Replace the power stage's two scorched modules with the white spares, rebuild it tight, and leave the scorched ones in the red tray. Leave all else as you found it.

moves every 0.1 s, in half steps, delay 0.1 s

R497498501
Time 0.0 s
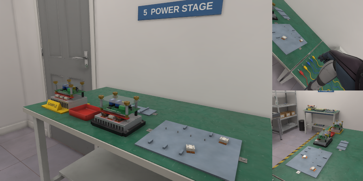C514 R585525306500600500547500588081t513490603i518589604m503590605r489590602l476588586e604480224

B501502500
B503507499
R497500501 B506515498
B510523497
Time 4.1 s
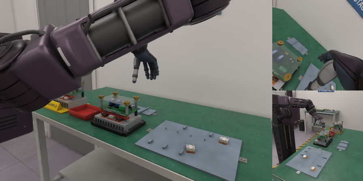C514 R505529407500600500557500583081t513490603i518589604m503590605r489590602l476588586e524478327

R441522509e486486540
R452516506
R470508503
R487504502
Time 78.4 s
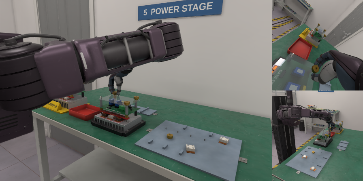C514 R478551441501600500433501575022t512523604i520558605m505557604r491536547l482535543e517495363

R497498498499584502500i500500501r500500503l500498504e451416508
R497500498500588500500m500501500r500499503l500499503e469466517
R499500502500598500500t501499500m500501500r500498505l501498503e479496524
R498496503503606499500r500499504l501499502
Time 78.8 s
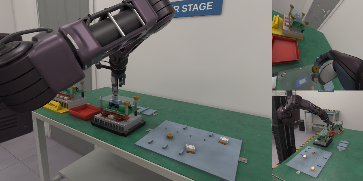C514 R478551440500600499494501600024t512521604i520558606m505557605r491535550l482533546e510479364

R498496503503614499500r500499504l501499502
R495498501503622499500r500500502
R496500500500626500500i500498499m500499500r500500502l500501502e409488567
R498500499500624500500t500504500i500494499m500495500r500500501e400490564
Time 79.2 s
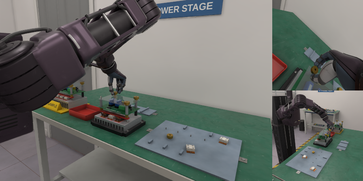C514 R478550441500600500556500583025t513521604i520558606m505558605r492534554l482532548e501479373

R498500499500626500500i500495500e388492559
R496498500500596500500t500499500i500496500m500495500e407496543
R495498501500554500500t502504500i500501500m500500499
R498498499499490502500t502511497i499498498m500498498r500500498l500500499e506498497
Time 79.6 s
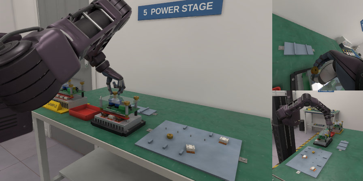C514 R478551441500600501600500509019t512521604i520553605m505553605r492534556l482533550e482477383

R499500497499430502500t502518495i499494498m499495497l500500498e557494471
R501498498500392500500t501512496i499495498m499496498r500500497l501500498
R499498497500378500500t500513496m500495499l501500498e600502441
R498498499500374500500t499515495i499494498m500495498r500500498l501500498e617532436
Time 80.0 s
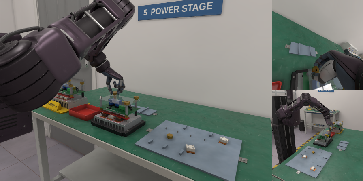C514 R478551441500600500592500540015t514525604i520552604m505552604r492534554l482533548e488476379

R501498498500374500500t499516495i499493498m500494498r500500498l500500498
R501498498500380500500i499492498r500500498l500500498
R500498500500388500500t499517494i499490497m500492497r500500498l500500498
R500500500500394500500t498517494r500500498e549530460
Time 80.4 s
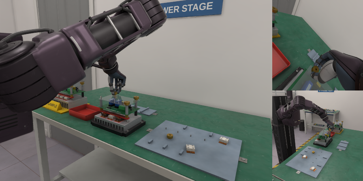C514 R478550441500600500542500591014t514526604i520553604m505552604r492533551l482533546e507482368

R500498500502402501500
R500498500502408501500
R500498500502408501500m500491497r500501499l500501499
R500500500502404501500
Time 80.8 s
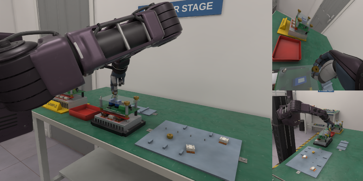C514 R478550441501600499475501597013t513526604i520552605m505552604r492533549l482533544e516489362

R500500500499396502500
R500500500499388502500
R498500499499388502500t499512496i498492498m500493497r500501499e454548566
R498500499501420503500t500504499i499497499m500497499r500500499
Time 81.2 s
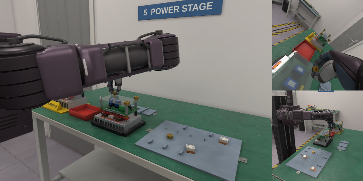C514 R478550441501600500415501553013t513527604i520553605m505552605r492534548l482534543e516505367

R498498499502468501500t500499500i500501500m500501500r500499500
R499500497501536498500t500497500i500503500m500503500r500499501e520484477
R501500498499588497500t500497500i500504500m500504500
R499498497500610500500i500502500e539440437
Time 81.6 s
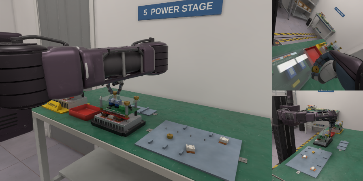C514 R478550441500600500405500530017t514524604i520555605m505554605r492534548l482534543e513507372

R496496500502612501500e514410453
R496498500503602502500t500499500
R496498500503592502500e464388490
R497498498501584503500
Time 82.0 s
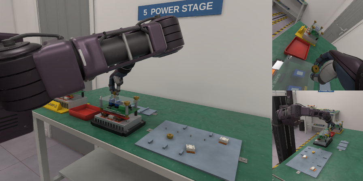C514 R478550441501600500448501586022t514522604i521557605m505557605r492534549l482534543e516492362

R497498498499588502500m500501500r500500502l500500501e457440514
R496500500499594502500t499499500i500501500r500500503l500499504e479492520
R498498503502604501500r500499503
R500496504503612499500m500501500r500500502
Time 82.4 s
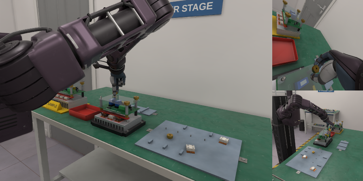C514 R478551440500600499505501600023t513522604i520557605m505557605r492534550l482534545e509480364

R496498502501618498500t500499500r500500502l500500501
R495498501500624500500l500500501e420494564
R497500498500624500500t500504500i499496500m500496500r500500503l500500503e402486563
R498500499500626500500t500503500e396494562
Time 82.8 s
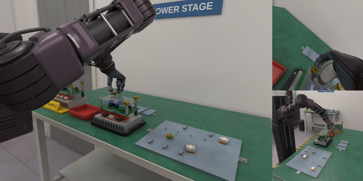C514 R478550441500600500566500575025t513521604i520558605m505558605r492533553l482533547e498478374

R497498498500612500500t500501500i500496500m500496500e395494552
R496500500500570500500i500501500m501500500
R497498501500518500500t501507498i500499499m500499499r500501499l501500499
R500500500497452501500t502514497i499495499m500495498r500500498l501500498e541498482
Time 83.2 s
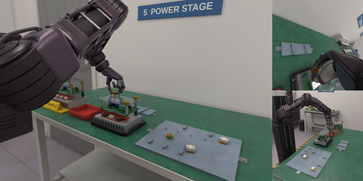C514 R478550441500600501600500504020t512522604i520554605m505554605r492533555l482533550e480477384

R501498498500406500500t502520494i499491498m499492497r500500497
R501500498500382500500i499493498l500500498
R499500497500376500500t501520493i499492497m500494498r500500498l500500498e612522436
R500500500499374502500i499491497r500500498l500500498
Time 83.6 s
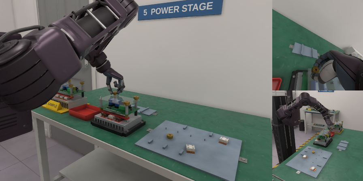C514 R478550441500600500586500550014t514525604i520552605m505551604r492533553l482533548e490475378

R500500500499376502500m500493498r500500498l500500498
R500498500500382500500r500500498
R498500499500390500500i498490497r499500498l500501498
R500500500502400501500
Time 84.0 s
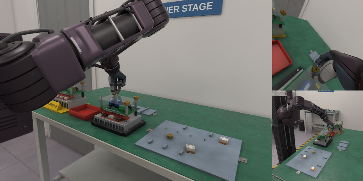C514 R478550441500600499531501595014t514526604i520553605m505551604r492533551l482533546e509482366

R500500500502406501500
R500500500502408501500t499517494m500493497r500501499l500501498
R500500500502404501500
R498500499500400500500
